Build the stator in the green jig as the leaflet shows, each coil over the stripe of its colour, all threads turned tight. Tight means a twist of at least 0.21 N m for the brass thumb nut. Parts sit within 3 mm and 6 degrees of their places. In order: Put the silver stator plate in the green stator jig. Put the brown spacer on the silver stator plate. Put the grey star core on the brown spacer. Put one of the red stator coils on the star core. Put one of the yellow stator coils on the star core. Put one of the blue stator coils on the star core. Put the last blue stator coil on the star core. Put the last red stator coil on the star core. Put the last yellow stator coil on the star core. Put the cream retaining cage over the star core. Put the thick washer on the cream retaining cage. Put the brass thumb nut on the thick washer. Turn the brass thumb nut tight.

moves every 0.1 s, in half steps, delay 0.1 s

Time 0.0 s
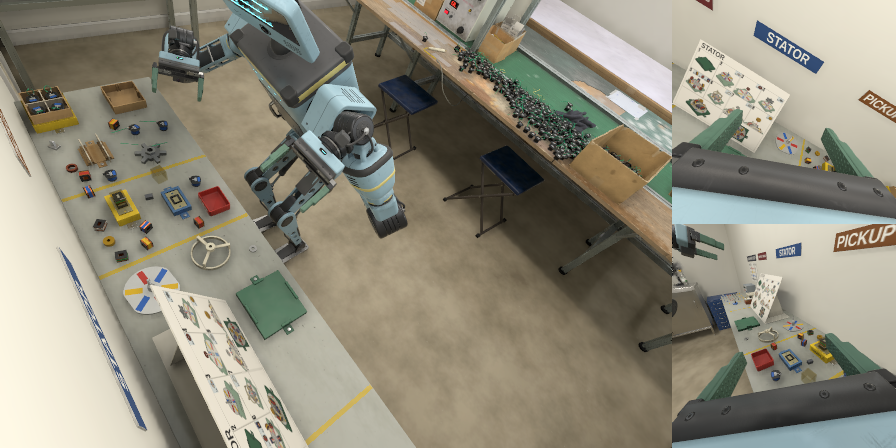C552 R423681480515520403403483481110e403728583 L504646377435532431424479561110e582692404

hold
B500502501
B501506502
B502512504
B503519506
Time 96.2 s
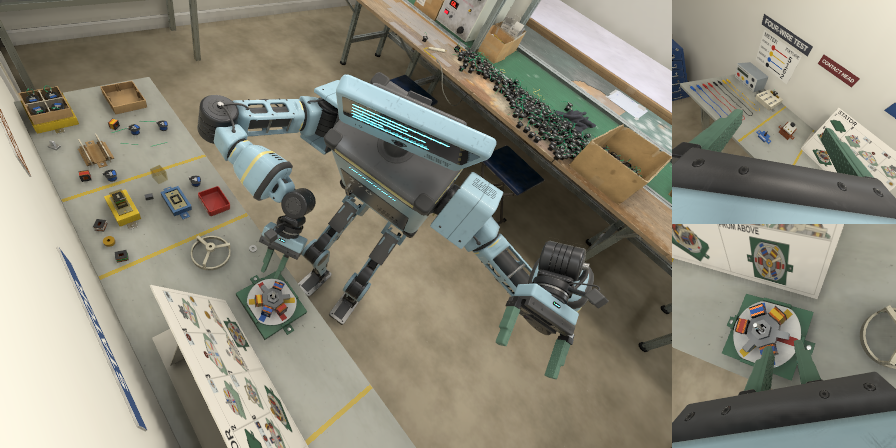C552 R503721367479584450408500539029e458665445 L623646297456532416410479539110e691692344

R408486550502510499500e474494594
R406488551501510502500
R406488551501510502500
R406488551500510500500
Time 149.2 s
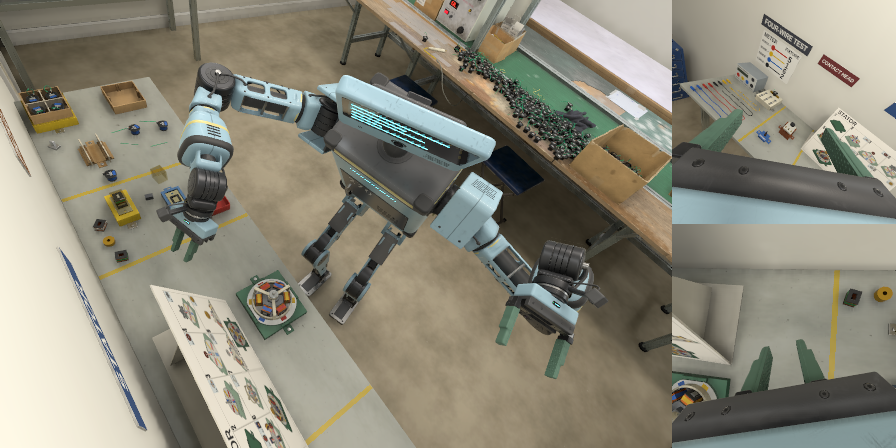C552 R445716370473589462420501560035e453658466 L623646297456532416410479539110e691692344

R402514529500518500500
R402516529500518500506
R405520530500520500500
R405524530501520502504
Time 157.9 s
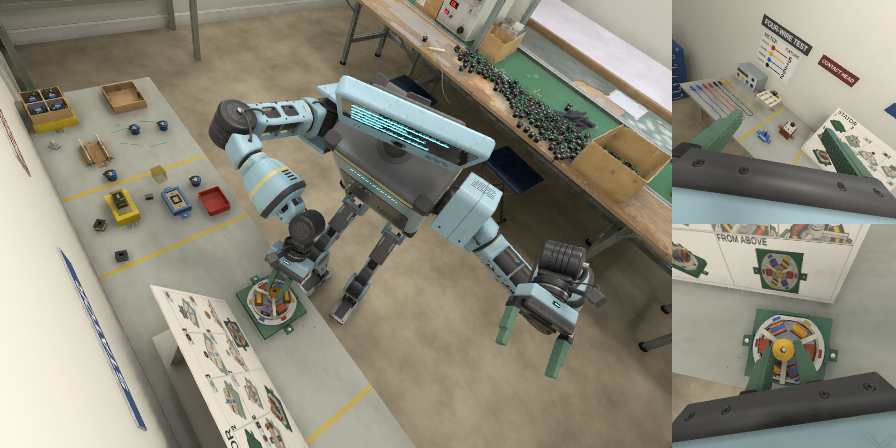C552 R509722352475589461416500555028e472654427 L623646297456532416410479539110e691692344

R500502500500538500500
R500502500500532500500
R500502500500522500500
R500502500500514500500
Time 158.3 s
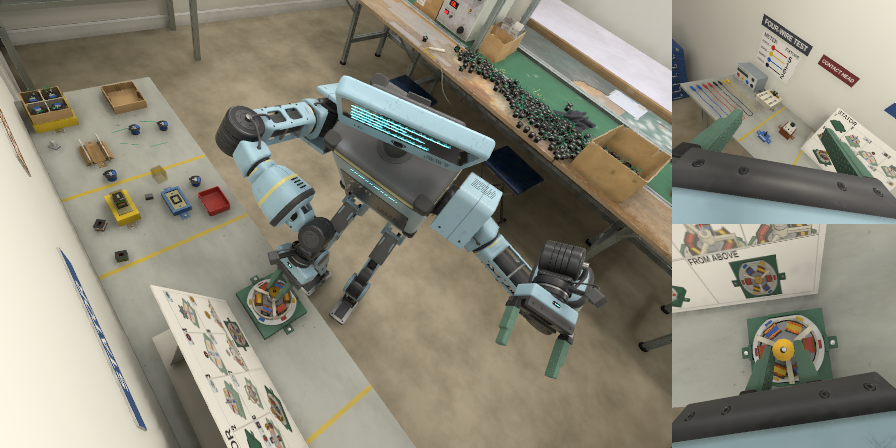C552 R510722352465589470435500576028e477654422 L623646297456532416410479539110e691692344

hold
R500502500500502500500
hold
hold
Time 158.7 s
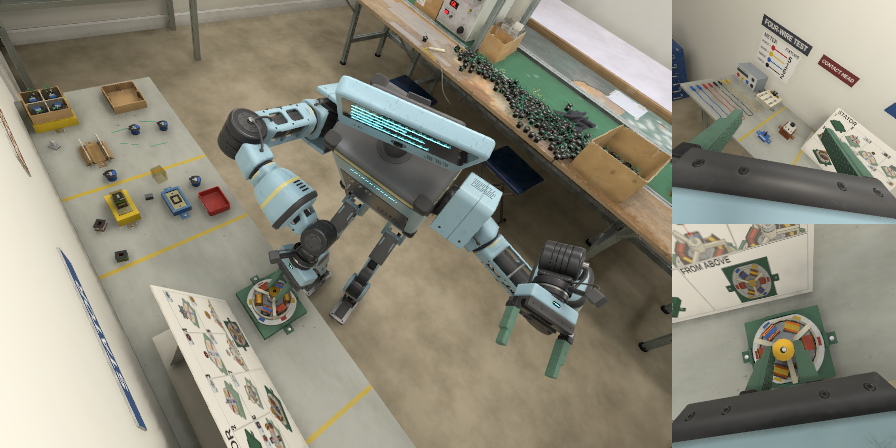C552 R509722352463589472440501580028e478654421 L623646297456532416410479539110e691692344

hold
R500502500500500500513
hold
hold
hold
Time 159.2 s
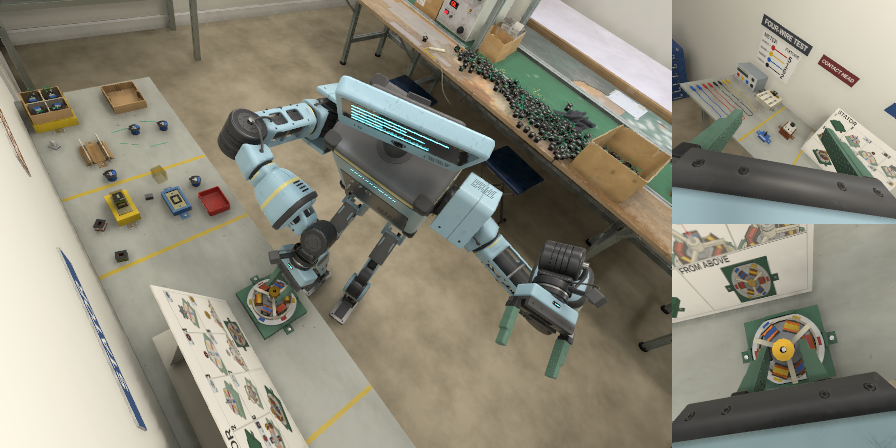C552 R509722352463589472440500580041e478654421 L623646297456532416410479539110e691692344

R500500500503486497500
R500500500508460493500e473498527
R500500500511440490500
R500500500512432491500
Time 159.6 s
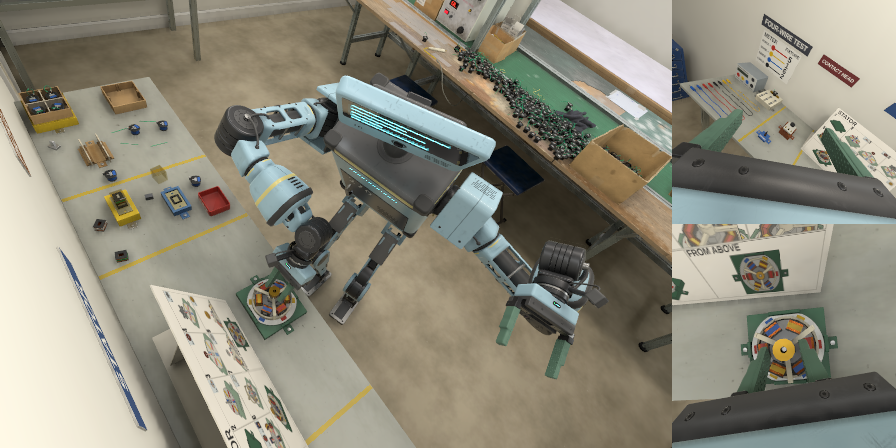C552 R510722352472591469425500567041e475654423 L623646297456532416410479539110e691692344

R500502500514430493500
R500502500517426494500
R500500500518424496500
R500500500518420498500
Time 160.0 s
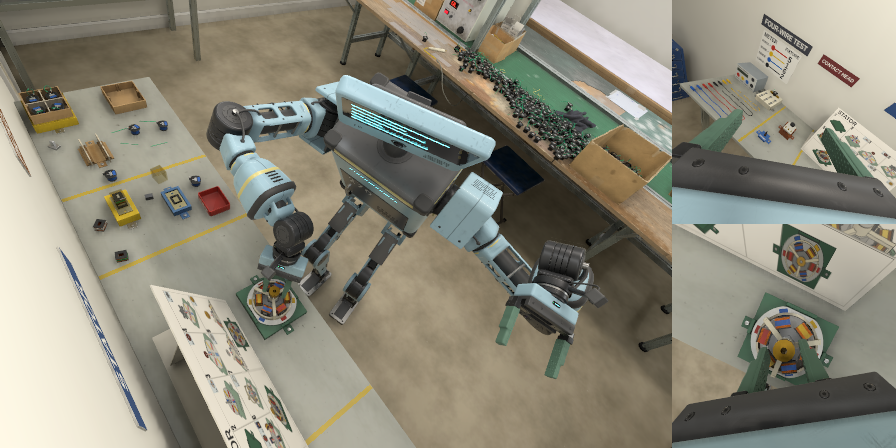C552 R509722352494596471402500518041e469658429 L623646297456532416410479539110e691692344

R500502500520416501500e505514490
R499502498519412506500
R502502499519406510500
R500502500518402515500
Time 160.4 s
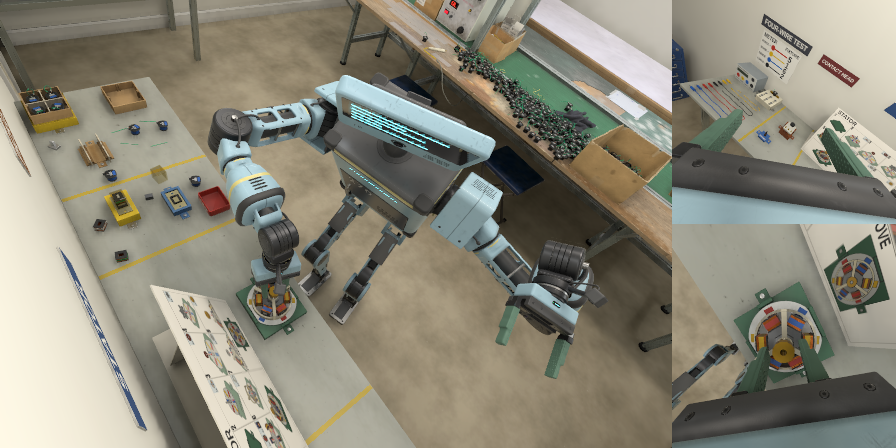C552 R509722352507599486411500455041e469661428 L623646297456532416410479539110e691692344

R500500500516398515500
R500500500509396514500e523498477
R500502500504394511500
R500500500502396506500
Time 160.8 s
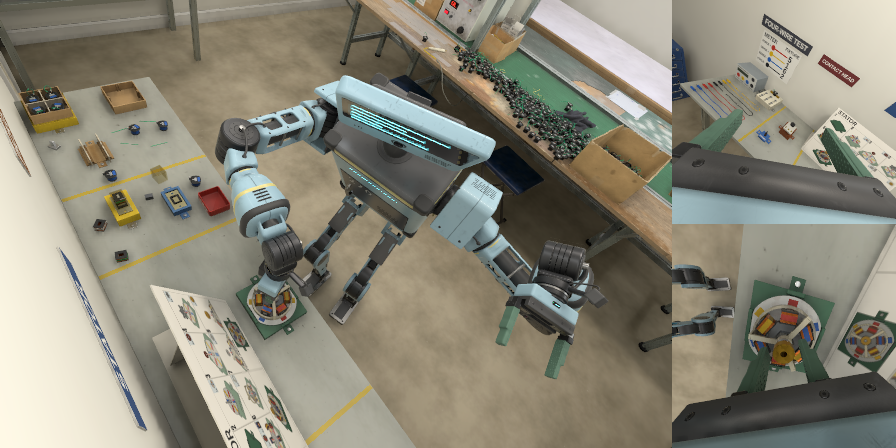C552 R509723352501600499468499405041e475662421 L623646297456533416410479539110e691692344

R500500500501398502500
R500500500500402500500
R500500500500404500500
R500500500500408500500e497502503
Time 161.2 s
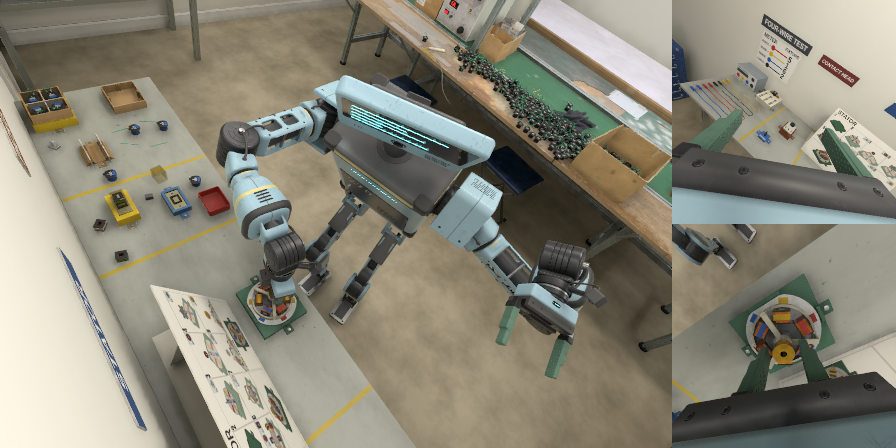C552 R510723352499600500535500406041e475664421 L623646297456532416410479539110e691692344

R500502500500414500500
R500500500500420500500
R500500500500424500500
R500500500500426500500
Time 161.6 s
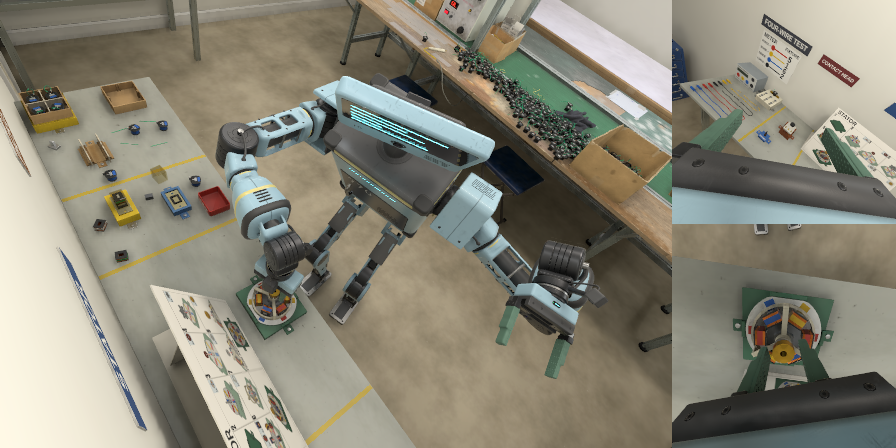C552 R510723352500600499589500454041e475665421 L623646297456532416410479539110e691692344

R500500500500430500500
R500500500500434500500
R500500500500448500500
R499500498500472500500e502492499
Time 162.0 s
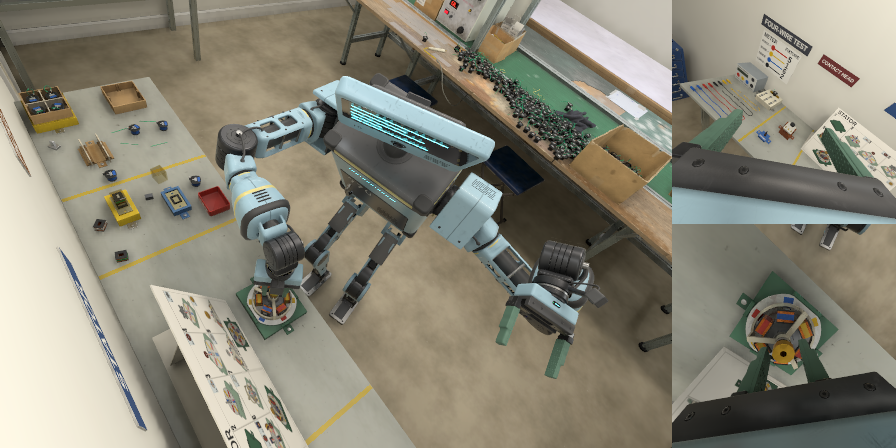C552 R510723352500600499600500503041e474667421 L623646297456532416410479539110e691692344

R500500500500492500460
R500500500
hold
hold
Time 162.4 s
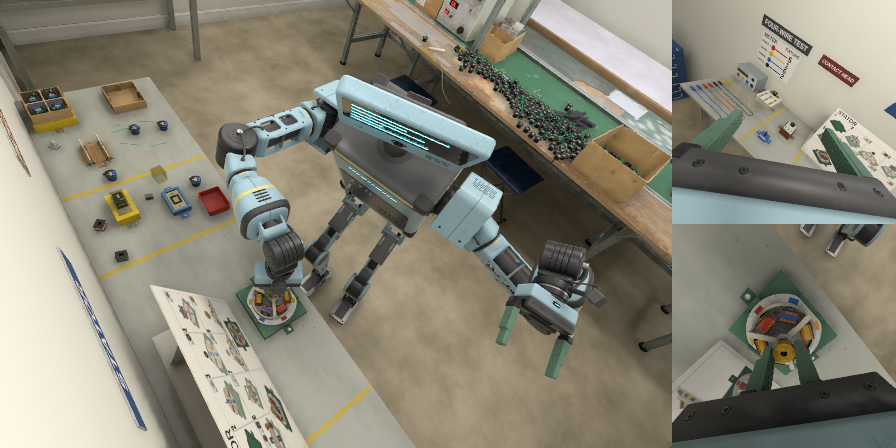C552 R510723352500600499599500511028e475666421 L623646297456532416410479539110e691692344

R500500500500518500500
R500500500500562500500
R500500500501598497500
R500500500501610497500
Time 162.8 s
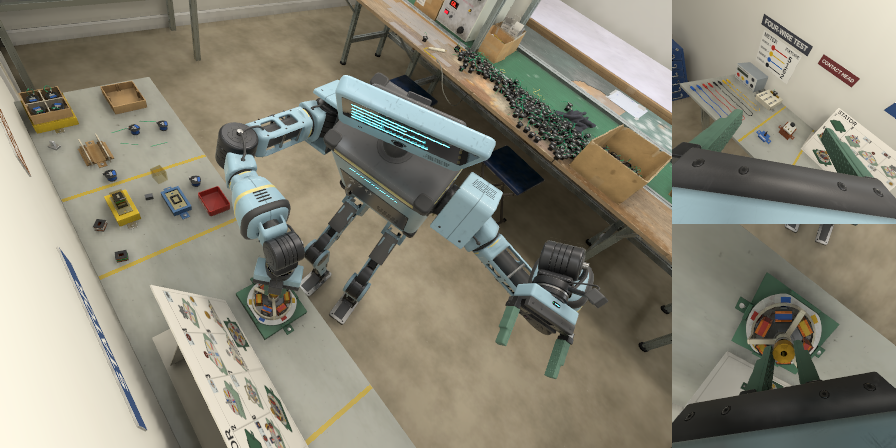C552 R509723352500600499598500480028e475666421 L623646297456532416410479539110e691692344

R500500500499612498500
R500500500499612498500
R500500500499612498500e502486499
R502500499499612498500
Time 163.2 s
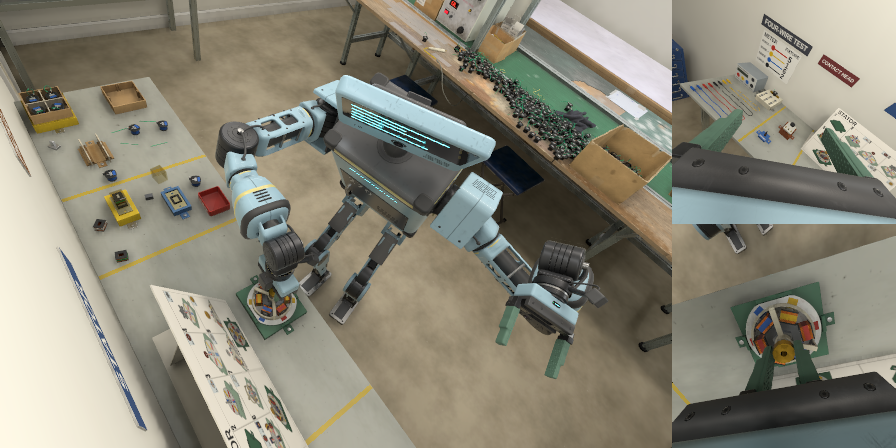C552 R509723352500600499549499413028e475665421 L623646297456532416410479539110e691692344

R502500499499612498500
R502500499499612498500
R502500499499612498500
R501500497499612498500
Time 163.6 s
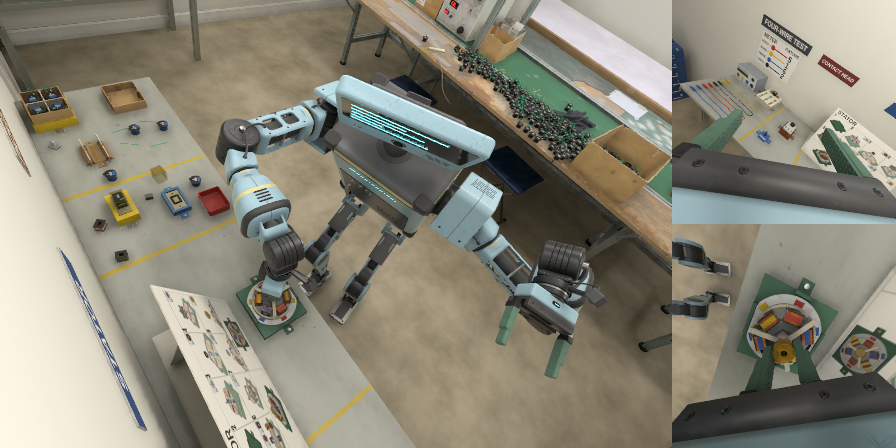C552 R509723352500600499467499406028e475662421 L623646297456532416410479539110e691692344

R501500497499612498500e501486504
R499500498499612498500
R500500500499612498500
R500500500499612498500
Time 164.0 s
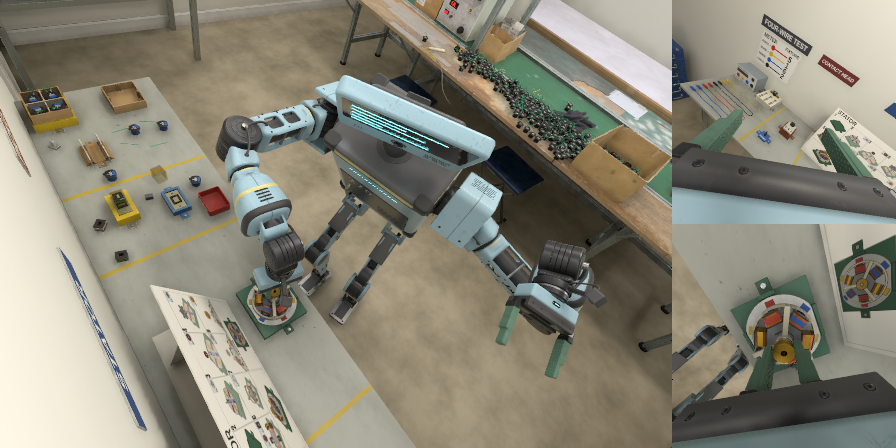C552 R510723352500600499407500463028e476660421 L623646297456532416410479539110e691692344

R499500498499612498500
R499500498499612498500e504484501
R499500498499612498500
R500500500499612498500
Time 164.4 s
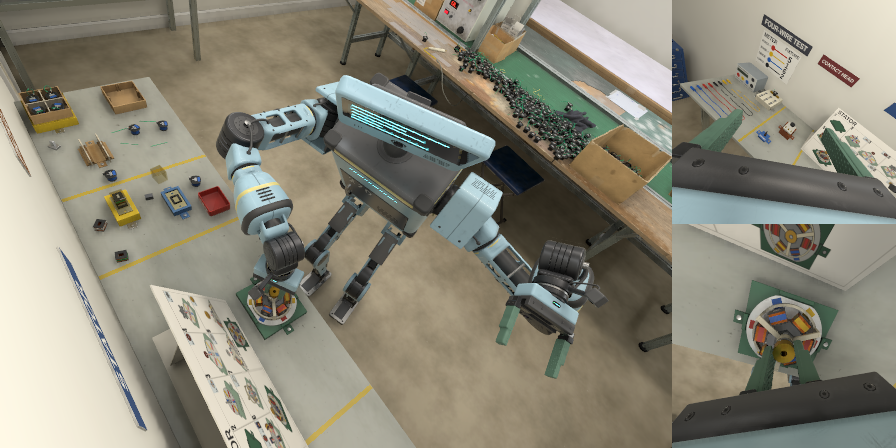C552 R510723352500600499411501546028e476657421 L623646297456532416410479539110e691692344

R498500501499612498500
R498500501499612498500e508482497
R498500501499614498500
R498500501499614498500
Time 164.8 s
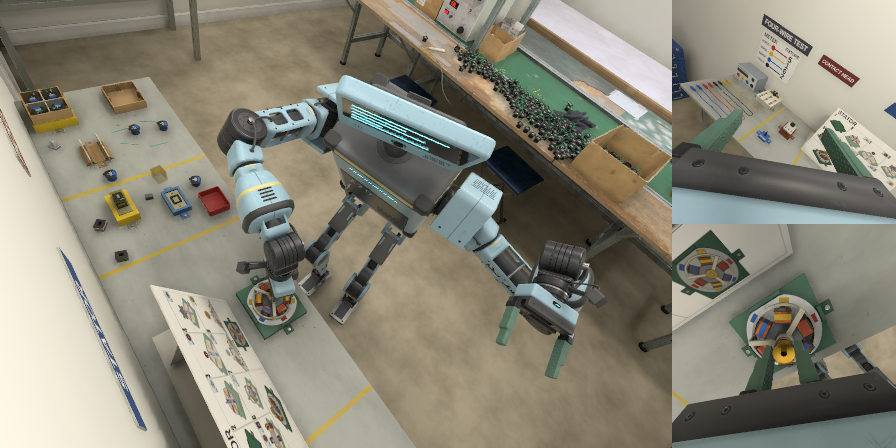C552 R510723352500600499476501597028e478654421 L623646297456532416410479539110e691692344

R498500501499612498500
R498500501501612497500
R498500501502594499500e512480498
R498500501500550500500
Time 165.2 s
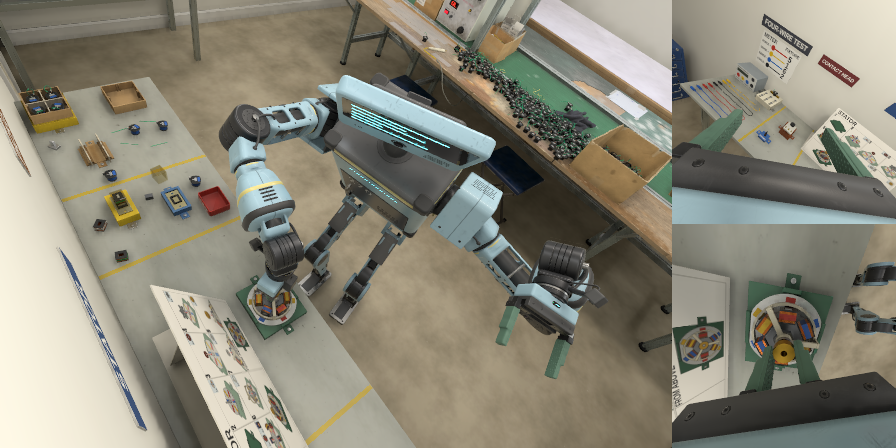C552 R510723352501600499556501583028e479651421 L623646297456532416410479539110e691692344

R498500501500514500500
hold
hold
R498500501500500500510
